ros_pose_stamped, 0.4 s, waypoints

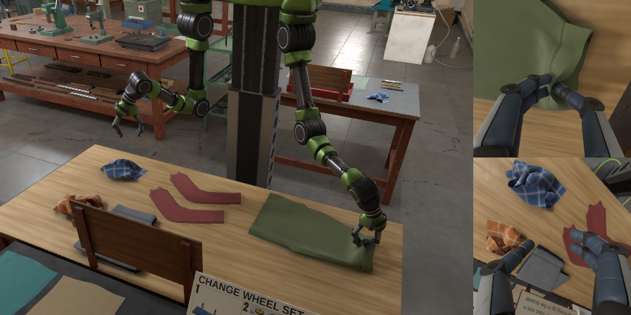R 406 -384 1068, 0 0 -100, -66 75 0, 56, tips 0 -37 146, 12 36 146, -12 36 147. L 450 637 863, 0 -12 -99, 3 99 -12, 0, tips 0 7 143, 12 -8 145, -12 -9 145. Base. Camera 1544 542 1832, -79 -30 -53, -37 93 3
right_pose: {position: {x: 0.4057, y: -0.3841, z: 1.0684}, orientation: {x: -0.355, y: 0.935, z: -0.001, w: 0.001}}
right_gripper: {position: 0.0556}
right_thumb: {thumb_x: 0.0000, thumb_y: -0.0368, thumb_z: 0.1458}
right_index: {index_x: 0.0115, index_y: 0.0358, index_z: 0.1464}
right_middle: {middle_x: -0.0115, middle_y: 0.0360, middle_z: 0.1466}
left_pose: {position: {x: 0.4499, y: 0.6370, z: 0.8627}, orientation: {x: -0.013, y: -0.998, z: 0.059, w: 0.000}}
left_gripper: {position: 0.0000}
left_thumb: {thumb_x: 0.0000, thumb_y: 0.0073, thumb_z: 0.1432}
left_index: {index_x: 0.0115, index_y: -0.0083, index_z: 0.1451}
left_middle: {middle_x: -0.0115, middle_y: -0.0086, middle_z: 0.1452}
base: {forward: 0.0000, left: 0.0000, turn_left: 0.000}

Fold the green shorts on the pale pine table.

right_pose: {position: {x: 0.4056, y: -0.3840, z: 1.0683}, orientation: {x: -0.355, y: 0.935, z: 0.000, w: 0.001}}
right_gripper: {position: 0.0561}
right_thumb: {thumb_x: 0.0000, thumb_y: -0.0375, thumb_z: 0.1452}
right_index: {index_x: 0.0115, index_y: 0.0366, index_z: 0.1463}
right_middle: {middle_x: -0.0115, middle_y: 0.0361, middle_z: 0.1467}
left_pose: {position: {x: 0.4501, y: 0.6517, z: 0.8403}, orientation: {x: -0.013, y: -0.998, z: 0.059, w: 0.000}}
left_thumb: {thumb_x: 0.0000, thumb_y: -0.0154, thumb_z: 0.1295}
left_index: {index_x: 0.0115, index_y: 0.0113, index_z: 0.1351}
left_middle: {middle_x: -0.0115, middle_y: 0.0106, middle_z: 0.1356}
base: {forward: 0.0000, left: -0.0001, turn_left: 0.000}
